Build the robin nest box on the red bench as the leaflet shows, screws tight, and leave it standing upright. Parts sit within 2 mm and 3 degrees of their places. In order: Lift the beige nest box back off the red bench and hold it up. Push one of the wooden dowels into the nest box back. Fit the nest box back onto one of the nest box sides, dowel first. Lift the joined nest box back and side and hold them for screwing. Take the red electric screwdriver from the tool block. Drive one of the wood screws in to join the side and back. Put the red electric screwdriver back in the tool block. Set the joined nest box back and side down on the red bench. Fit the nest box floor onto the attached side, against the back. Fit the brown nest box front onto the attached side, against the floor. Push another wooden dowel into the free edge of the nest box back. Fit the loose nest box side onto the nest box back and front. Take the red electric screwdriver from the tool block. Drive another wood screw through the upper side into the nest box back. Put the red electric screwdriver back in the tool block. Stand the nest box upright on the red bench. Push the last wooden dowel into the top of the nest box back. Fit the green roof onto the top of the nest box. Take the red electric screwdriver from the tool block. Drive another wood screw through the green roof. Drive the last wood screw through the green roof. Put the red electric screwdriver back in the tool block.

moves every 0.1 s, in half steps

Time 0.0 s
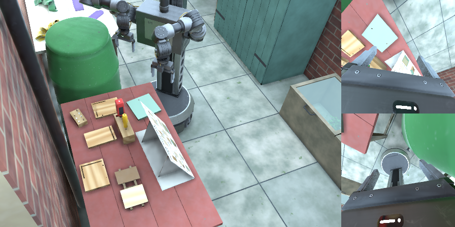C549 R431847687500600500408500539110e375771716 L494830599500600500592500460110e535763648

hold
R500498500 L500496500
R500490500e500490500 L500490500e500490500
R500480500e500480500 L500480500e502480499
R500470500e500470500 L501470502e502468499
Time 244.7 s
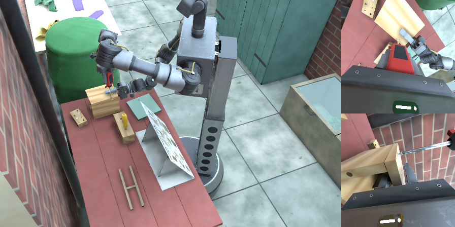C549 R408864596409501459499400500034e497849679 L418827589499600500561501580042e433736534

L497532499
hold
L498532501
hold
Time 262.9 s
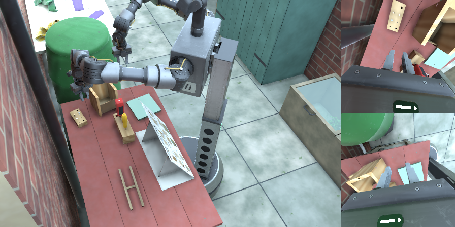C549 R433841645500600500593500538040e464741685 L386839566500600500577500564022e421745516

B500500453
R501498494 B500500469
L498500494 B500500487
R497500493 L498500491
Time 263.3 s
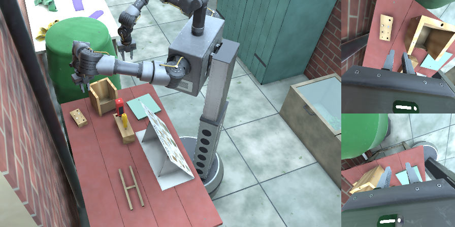C549 R438841654500600500595500531040e475741693 L385839578500600500581500558022e414745530

hold
hold
hold
hold
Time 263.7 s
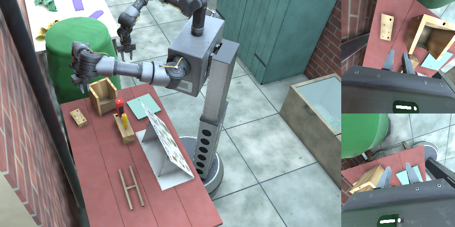C549 R437841653500600500595500531040e474741692 L385839577500600500581500558022e414745529

hold
hold
hold
L490516498
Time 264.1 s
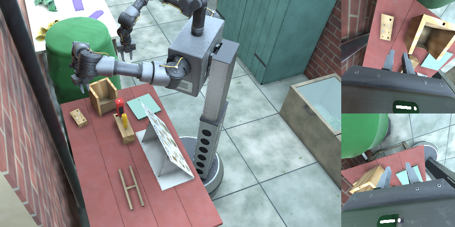C549 R437841653500600500595500531040e474741692 L385839577500600500581500558022e414745529

L479536496
L462564495
L448586490
L439602488
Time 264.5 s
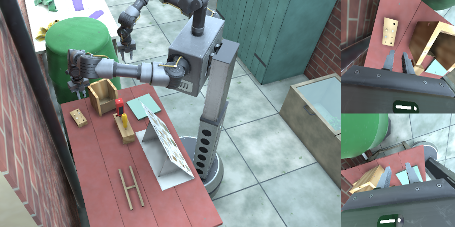C549 R437841653500600500595500531040e474741692 L377853576500600500581500558022e412753533

L436604488e493594542
L439604488e496598549
L443596490e504596559
L454574494e508580558
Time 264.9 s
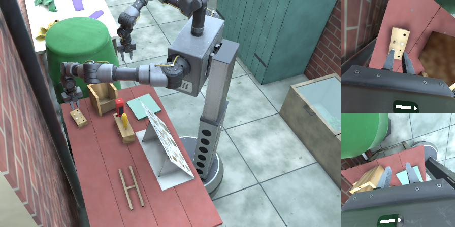C549 R437841653500600500595500531040e474741692 L364873574501600500581499558022e411772543

L468554495
L483528495
hold
hold
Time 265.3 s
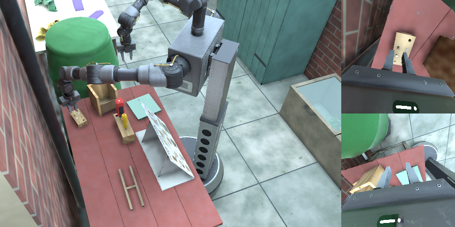C549 R437841653500600500595500531040e474741692 L361878573500600500581500558022e413780550

L500500500500498500500
hold
hold
hold
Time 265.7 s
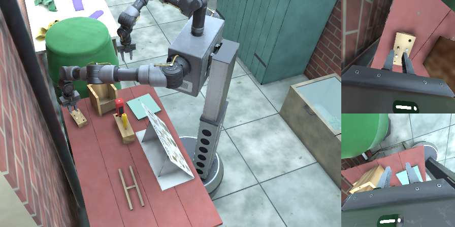C549 R437841653500600500595500531040e474741692 L361878573500600500581500559022e413781550

L500520503
L498540504
L500544503
L500530503
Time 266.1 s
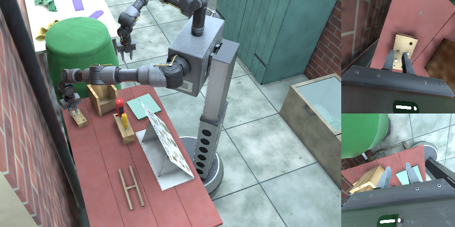C549 R437841653500600500595500531040e474741692 L361885573500600500581500559022e415786554

L500524500
L500520500
L499514498
hold
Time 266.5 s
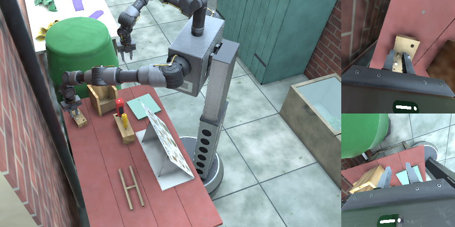C549 R437841653500600500595500531040e474741692 L361888574500600500581500559022e416791557

hold
L500500500498500501478
hold
hold
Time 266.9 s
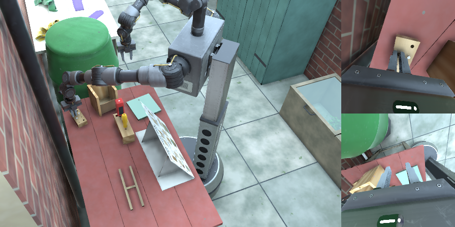C549 R437841653500600500595500531040e474741692 L361888574500600499581501559006e416791557

hold
hold
hold
L502482499
L502466499
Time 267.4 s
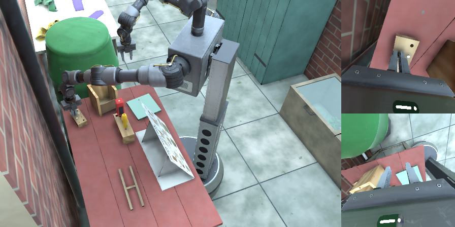C549 R437841653500600500595500531040e474741692 L361886574500600499581501559006e416790556

L500456500
L502462499
L500474500
hold
